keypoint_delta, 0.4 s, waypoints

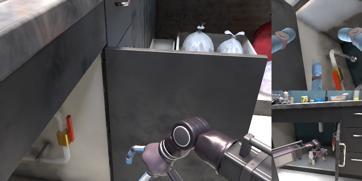R 3 603 543, -50 83 25, -86 -44 -26, 73, tips 0 -45 147, 39 22 147, -39 22 147. Camera 1005, 0 51 86, 100 1 0

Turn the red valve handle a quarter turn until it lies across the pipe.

R484493508487494510486480506t500500500i500500500m500500500
